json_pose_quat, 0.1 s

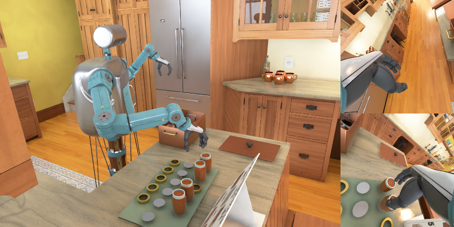R 483 -419 165, 0 1 -100, 90 44 0, 61, tips 15 9 125, 23 84 126, 6 85 126. L 326 474 323, 0 0 -100, -99 -15 0, 44, tips 15 -18 124, 24 -76 125, 6 -76 126. Base. Camera 408 -1462 735, -3 93 -36, 100 1 -5
{"right": {"position": [0.483, -0.419, 0.165], "rotation": [0.000, -0.529, -0.849, -0.003], "gripper": 0.061, "thumb": [0.015, 0.009, 0.125], "index": [0.023, 0.084, 0.126], "middle": [0.006, 0.085, 0.126]}, "left": {"position": [0.326, 0.474, 0.323], "rotation": [0.000, 0.757, -0.653, 0.000], "gripper": 0.044, "thumb": [0.015, -0.018, 0.124], "index": [0.024, -0.076, 0.125], "middle": [0.006, -0.076, 0.126]}, "base": [0.000, 0.000, 0.000]}

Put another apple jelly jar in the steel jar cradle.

{"right": {"position": [0.471, -0.472, 0.161], "rotation": [0.000, -0.554, -0.832, -0.003], "index": [0.023, 0.085, 0.126]}, "left": {"rotation": [0.000, 0.756, -0.654, 0.000], "thumb": [0.015, -0.017, 0.124]}}
